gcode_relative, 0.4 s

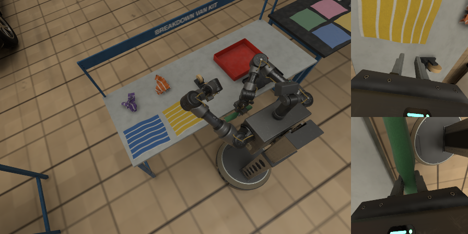R 294 11 21, 0 0 -100, -100 -1 0, 28. L 514 207 146, 37 1 -93, 93 1 37, 28. Base. Camera -134 696 1407, 43 -15 -89, -48 -87 -9

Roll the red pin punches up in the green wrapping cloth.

T1 G91 G1 X8.5 Y0.1 Z-8.7 A0.0 B0.0 C0.0 S17.6
